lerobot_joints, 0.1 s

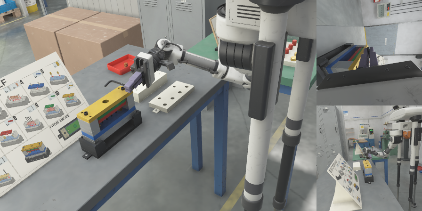R joints 86 48 -91 128 -57 68 24, 564 125 181, -11 98 -15, -13 14 98, 5. Torso joints 669. Base. Camera -93 735 698, 55 -62 -56, -79 -61 -10
{"j1.pos": 85.7, "j2.pos": 47.9, "j3.pos": -90.7, "j4.pos": 128.2, "j5.pos": -56.6, "j6.pos": 68.2, "j7.pos": 23.7, "grip.pos": 4, "t1.pos": 669.1, "forward.pos": 0.0, "left.pos": 0.0, "turn_left.pos": 0.0}

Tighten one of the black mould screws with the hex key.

{"j1.pos": 76.3, "j2.pos": 56.8, "j3.pos": -82.7, "j4.pos": 125.5, "j5.pos": -57.0, "j6.pos": 76.2, "j7.pos": 18.3, "grip.pos": 0, "t1.pos": 669.2, "forward.pos": 0.0, "left.pos": 0.0, "turn_left.pos": 0.0}
